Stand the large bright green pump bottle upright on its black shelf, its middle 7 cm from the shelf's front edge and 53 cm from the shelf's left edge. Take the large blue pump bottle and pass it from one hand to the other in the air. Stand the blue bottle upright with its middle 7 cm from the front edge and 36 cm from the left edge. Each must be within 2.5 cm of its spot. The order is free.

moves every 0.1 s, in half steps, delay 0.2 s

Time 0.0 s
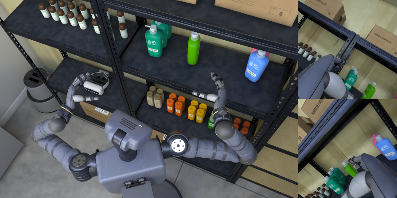C560 R536752407432511573572489569096t515488623i521606624m504606625r487607622l472604602e586823352 L412756413590511542535537414096t515512623i521394624m504394625r487393622l472396602e329824386

hold
Rt500499499i500502499
Rt500492497i500509496m500505498r500503499
Rt498485492i500516491m500513492r500510495l499505497
Rt499480487i500522485m500519487r500513491l499511492
Rt500483487i500515488m500518486r500520485l498518484
Rt500490491i500511489m500513490l499514487
Rt501495495r500511491
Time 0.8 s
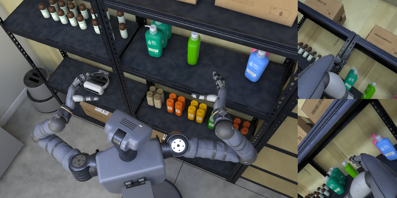C560 R536753407432511573572489569096t514474617i521619618m504618619r487615617l471609599e586823352 L412756413590511542535537414096t515512623i521394624m504394625r487393622l472396602e329824386

Rl499504495
Rt501500500i500499501m500499501r500499501l500501498
R508502503500504500500t500503502i500497502m500498501r500496503l500500501
R521506510499510499500t500512508i500492505m500495502
R539510518496518498500t500504503i500497502m500498501r500498502
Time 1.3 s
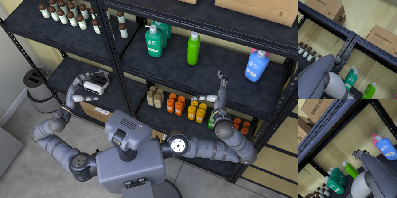C560 R536753407432511573572489569096t515464607i521629608m504630609r487630605l470622587e586823352 L412756413590511542535537414096t515512623i521394624m504394625r487393622l472396602e329824386

R556516527493524498500t500512507i500493504m500496502
R564518533493530498500t500496498i500503499m500502500
R568520534493534498500t500504502i500498501m500499501
R567522536492534497500t500493496i500504498m500501500
R564524536492534497500e496496482
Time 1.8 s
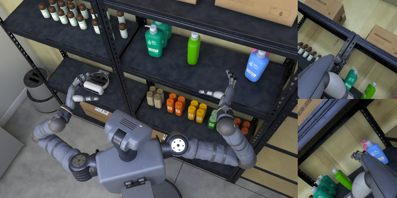C560 R548756414447516583583491555096t515474614i521622612m504626611r487627608l470622587e584825347 L412756413590511542535537414096t515512623i521394624m504394625r487393622l472396602e329824386

R560526534492536500500e498490486
R557526534492536500500e499486487
R553526533492536500500e500480492
R550526533493536501500
R546528531491534503500
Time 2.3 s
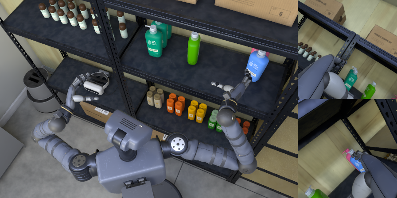C560 R567763424476524594596492526096t515468610i521626611m504627611r487627608l470622587e583823341 L412756413590511542535537414096t515512623i521394624m504394625r487393622l472396602e329824386

R543530531491534503500
R537530531491536503500
R535532531491536503500
R532532531493534504500e509472536
R530532529493534504500e509470538
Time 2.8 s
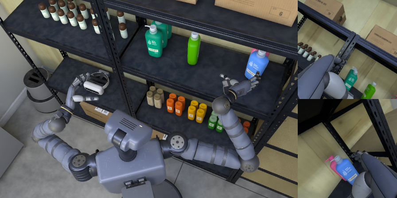C560 R580771432508531595600495494096t515467610i521626611m504627611r487627608l470622587e584815342 L412756413590511542535537414096t515512623i521394624m504394625r487393622l472396602e329824386

R526534528493534504500e506460533
R523536528494534505500e503456538
R519536526494534505500e503464552
R518536525494534505500e501466554
R515534522494532505500e496448537
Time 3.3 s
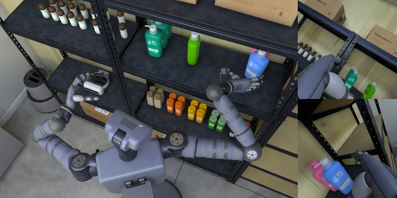C560 R590781440536538585593498462096t515467610i521626611m504627611r487627608l470622587e586805352 L412756413590511542535537414096t515512623i521394624m504394625r487393622l472396602e329824386

R509530519494526505500e490428518
R505524514496522504500e484422512
R503522511497520503500e480426516
R502526514496522504500e477428528
R504528516497522506500e475436535
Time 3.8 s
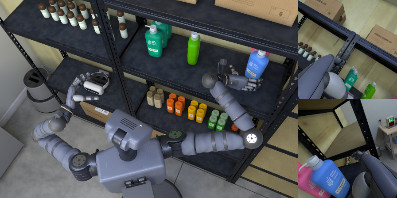C560 R594790445556544570579499438096t515467610i521626611m504627611r487627608l470622587e584789361 L412756413590511542535537414096t515512623i521394624m504394625r487393622l472396602e329824386

R504524516497518506500e479454531
R503516511497512503500e487472521
hold
hold
hold
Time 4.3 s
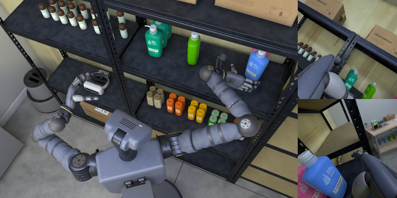C560 R595796448566548558566500425096t515467610i521626611m504627611r487627608l470622587e579775368 L412757413590511542536537414096t515512623i521394624m504394625r487393622l472396602e329824386

hold
R514504512t500506504i500495504m500496504r500495504l501498502e494488503
R528508526500502500500e487476510
R539512535i500495504m500495504r500495504l501498502e480468519
R546514539500502500500t500502501i500495504m500494504r500495504l501499502e477464525
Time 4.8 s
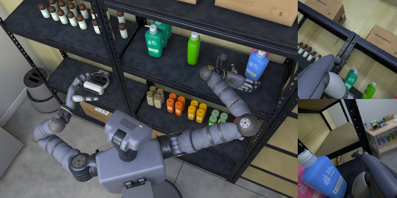C560 R596796449566548558566500425096t515468611i521625611m504626612r487626609l470622587e578774369 L412756413590511542535537414096t515512623i521394624m504394625r487393622l472396602e329824386

R548512540500504500500i500495504m500495504r500495504l501498502e478470532
R546512539i500494504m500495504r500494504l501498502
R539510532500502500500t500495497i500494504m500495503r500494504l501497503
R532508519i500494503m500494503r500494503l500497503
R520504506i500494503m500494503r500494503
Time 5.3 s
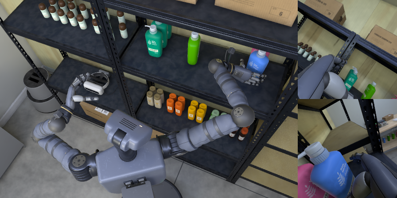C560 R608800459568548556564500423096t515473614i521617618m504618619r488617616l471618591e573767376 L412756413590511542535537414096t515512623i521394624m504394625r487393622l472396602e329824386

Ri500494503m500495503r500494503l500496503
R499498496m500496503l500496503
Ri500497502m500496503r500496502l500497503
R500500500i500496502m500495502r500496501l500495504
Rm500494501r500496501l500494505
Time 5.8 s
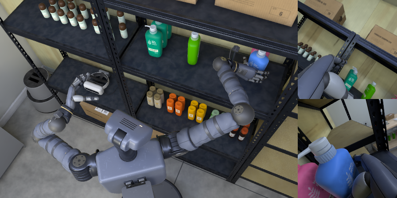C560 R613801462568548556563500423096t515468611i521608623m504610623r488609620l472613595e574768378 L412756413590511542535537414096t515512623i521394624m504394625r487393622l472396602e329824386

Ri500496501m500494500r500494500l500495503
Ri500497501m500495500r500495500l500495503
Ri500496501m500495500r500495500l501494504
Ri500493500m500494500r500495500l500495503
Ri500494500m500495500r500495500l500495503
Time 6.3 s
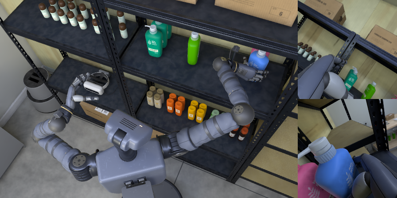C560 R613801462568548556563500423096t515468611i521603625m504602625r488601621l472605602e574768378 L412756413590511542535537414096t515512623i521394624m504394625r487393622l472396602e329824386

Ri500496500m500495500r500495500l500496502
Ri500495500m500495500r500495500l500497502
Ri500495500m500495500r500495500l500497501
Ri500495500m500495500r500495500
Ri500495500m500495500r500495500l500495502
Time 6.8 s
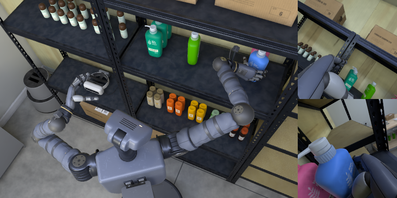C560 R613801462568548556563500423096t515468611i521595625m504594625r488594621l472598606e574768378 L412756413590511542535537414096t515512623i521394624m504394625r487393622l472396602e329824386

Ri500495500m500495500r500495500l500494501
Ri501500500m500500501r500495500l499494501
Rt500507504i500496500m500498500l499497500
Rt501520510i500488500m500494499r500497500l499501499
Rt502534513i499478498m500488498r500495500l499503498
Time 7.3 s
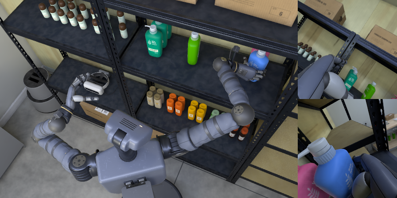C560 R613801462568548556563500423096t515468611i521588625m504588625r488587621l473585610e574768378 L412756413590511542535537414096t515512623i521394624m504394625r487393622l472396602e329824386

Rt502535512i499478498m500488499r500493500l499503498
Rt502532508i499475497m500486498r500492500l499501498
Rt501534504i500468493m500479496r500492499l499495498
R499496499t498536502l500492498
R499480499i500467493m501479496 L503500503500502500500
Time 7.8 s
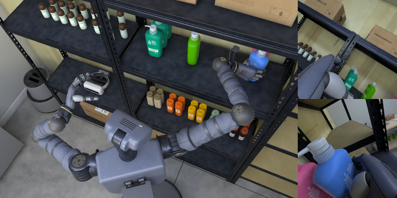C560 R613801462568548556563500423084t517487622i521586626m504586625r488585622l473583611e574768378 L412756413590511542535537414096t515512623i521394624m504394625r487393622l472396602e329824386

R496462501501496501500t496533501r501492500 L504502507497504500500
R483456505501486499500 L505502509
R467462506501474499500 L504502507497504500500
R460474507501468499500t496531501r500492499 L504502510496506501500
R462486509500468500500 L505502511496506501500
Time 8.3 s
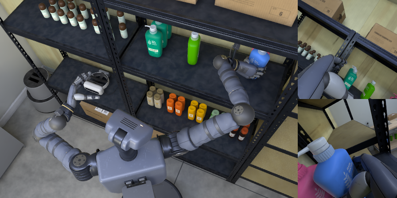C560 R612796463565548559567500426081t517490623i521586625m504586626r488585622l473576609e573766376 L413757415591512540534536413096t515512623i521394624m504394625r487393622l472396602e330825387

R463492513500466500500t495530501 L509502516496506501500
R464494515501466501500 L512504522494508503500
R464494515501466501500 L515506524494508503500
R460492513500466500500 L515506524493508501500
R456488509500466500500 L513504523491510503500
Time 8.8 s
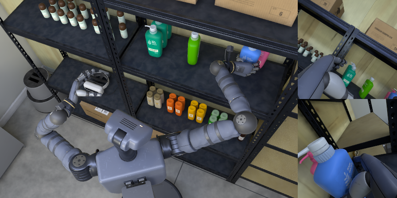C560 R601793468544548576587500450081t515491623i521586625m504586626r487585622l473576609e574767366 L416758419593515534527533410096t515512623i521394624m504394625r487393622l472396602e332825390

R449488504500466500500t498530501i499465493m501478496r501491500 L513504526493510504500
R441488501500466500500 L513506526494508503500
R432490498500466500500 L516506526491510503500
R424490495501466501500 L518504527493510504500
R417490491501466501500 L518504527493510504500
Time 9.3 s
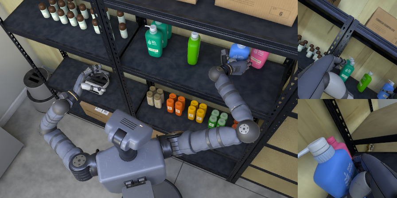C560 R588792471517548586598500481081t515491623i521587625m504587626r487585622l473576609e576769358 L421759427595520524518527405096t515512623i521394624m504394625r487393622l472396602e336825395

R413488486500468500500 L516506526493510504500
R410486486500468500500 L515506527493508504500
R407486486500466500500 L516506529493508504500
R407488486500464500500 L518504527493510504500
R408490488500466500500 L518504527493510504500
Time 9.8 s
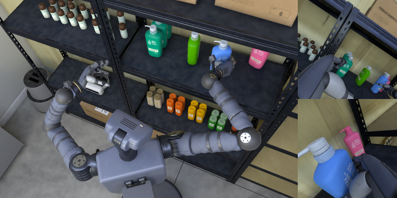C560 R564790469489548587599500512081t515491623i521587625m504587626r487585622l473576609e576771351 L427761435596525513508520402096t515512623i521394624m504394625r487393622l472396602e341824399

R410488489500466500500t499530501l499500501 L519506529494508505500
R410488489500466500500e503504506 L519506529494508505500
R408488490500466500500e504502510 L519504529494510505500
R407488489499466501500t499529501i500466493r501492499l501499500e505504517 L516506529494510505500
R407488489499466501500e505502523 L519506529493510504500
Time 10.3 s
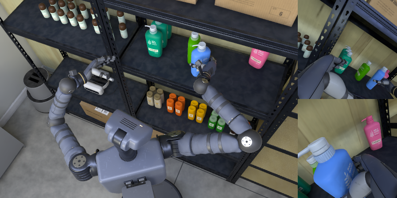C560 R538788466462548579590499543081t515491623i521587625m504587626r487585622l472576610e577773350 L432763443595530502498514401096t515512623i521394624m504394625r487393622l472396602e347822404

R410488489501466501500t499530501i499465493l500501499e505502528 L519504529493508504500
R410490489501464501500e503502533 L519504529494508505500
R410490489500464500500e499496537 L519504526496508507500
R408488490500466500500i500466494m501479497l501497500e496490542 L518504525497508506500
R407486492500466500500e490480542 L515504522496506504500
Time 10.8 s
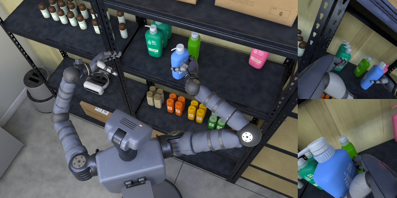C560 R512786463439547563571500570081t515491623i520587625m504586626r488585622l472577609e578774357 L438765451593535491488507401096t515512623i521394624m504394625r487393622l472396602e353820409

R407488492500466500500e483472541 L512504519496506504500
R407488492499466501500i500465493m501478496l500501500e479466539 L511502517497506503500
R408488490500466503500e473464539 L509502516497504503500
R414488490501468501500 L508502512498504504500
R421490492500470500500t498530501i499466494m501479496r501493500l500498500 L507502507
